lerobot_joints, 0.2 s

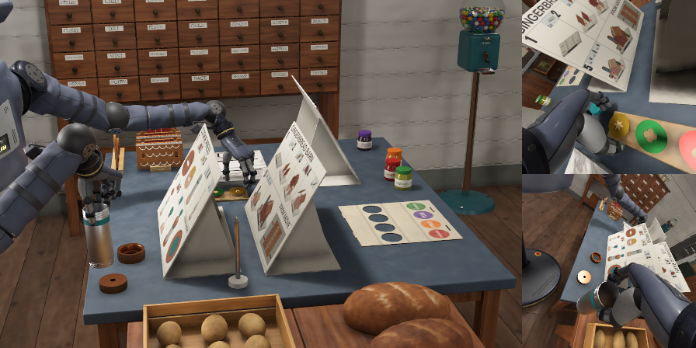R joints 44 49 -25 120 98 -95 -32, 403 -183 1078, 1 0 -100, 0 100 0, 46, tips 15 16 124, 23 77 125, 6 76 125, -10 43 56, -22 41 51. L joints 39 49 -13 47 78 -71 -63, 577 543 876, 0 0 -100, -84 55 0, 70, tips 15 -4 124, 24 -89 125, 6 -89 125, -10 -40 67, -21 -39 60. Torso joints 743. Camera 958 -1598 1731, -13 92 -36, 99 14 -1
{"right_j1.pos": 43.9, "right_j2.pos": 49.4, "right_j3.pos": -24.9, "right_j4.pos": 120.4, "right_j5.pos": 98.4, "right_j6.pos": -94.9, "right_j7.pos": -32.1, "right_grip.pos": 47, "right_thumb_x.pos": 14.9, "right_thumb_y.pos": 16.1, "right_thumb_z.pos": 124.0, "right_index_x.pos": 23.4, "right_index_y.pos": 77.5, "right_index_z.pos": 125.3, "right_middle_x.pos": 6.1, "right_middle_y.pos": 75.9, "right_middle_z.pos": 125.4, "right_ring_x.pos": -9.9, "right_ring_y.pos": 42.7, "right_ring_z.pos": 56.2, "right_little_x.pos": -21.9, "right_little_y.pos": 41.5, "right_little_z.pos": 51.1, "left_j1.pos": 38.8, "left_j2.pos": 49.4, "left_j3.pos": -13.1, "left_j4.pos": 46.8, "left_j5.pos": 78.5, "left_j6.pos": -71.3, "left_j7.pos": -63.0, "left_grip.pos": 73, "left_thumb_x.pos": 15.1, "left_thumb_y.pos": -4.4, "left_thumb_z.pos": 124.1, "left_index_x.pos": 23.8, "left_index_y.pos": -89.1, "left_index_z.pos": 125.3, "left_middle_x.pos": 5.8, "left_middle_y.pos": -89.1, "left_middle_z.pos": 125.3, "left_ring_x.pos": -9.7, "left_ring_y.pos": -40.1, "left_ring_z.pos": 66.6, "left_little_x.pos": -21.3, "left_little_y.pos": -39.0, "left_little_z.pos": 60.1, "t1.pos": 742.7}

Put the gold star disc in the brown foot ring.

{"right_j1.pos": 43.9, "right_j2.pos": 49.4, "right_j3.pos": -24.8, "right_j4.pos": 120.5, "right_j5.pos": 98.5, "right_j6.pos": -94.9, "right_j7.pos": -32.1, "right_grip.pos": 32, "right_thumb_x.pos": 17.0, "right_thumb_y.pos": 45.2, "right_thumb_z.pos": 117.0, "right_index_x.pos": 21.5, "right_index_y.pos": 60.6, "right_index_z.pos": 122.2, "right_middle_x.pos": 5.8, "right_middle_y.pos": 62.0, "right_middle_z.pos": 121.2, "right_ring_x.pos": -10.0, "right_ring_y.pos": 42.9, "right_ring_z.pos": 56.1, "right_little_x.pos": -21.2, "right_little_y.pos": 40.7, "right_little_z.pos": 51.8, "left_j1.pos": 38.5, "left_j2.pos": 48.4, "left_j3.pos": -13.0, "left_j4.pos": 44.9, "left_j5.pos": 78.4, "left_j6.pos": -70.2, "left_j7.pos": -64.8, "left_grip.pos": 73, "left_thumb_x.pos": 15.2, "left_thumb_y.pos": -4.3, "left_thumb_z.pos": 124.1, "left_index_x.pos": 23.8, "left_index_y.pos": -89.1, "left_index_z.pos": 125.3, "left_middle_x.pos": 5.8, "left_middle_y.pos": -88.5, "left_middle_z.pos": 125.3, "left_ring_x.pos": -9.8, "left_ring_y.pos": -40.2, "left_ring_z.pos": 66.8, "left_little_x.pos": -20.6, "left_little_y.pos": -39.2, "left_little_z.pos": 59.9, "t1.pos": 742.8}
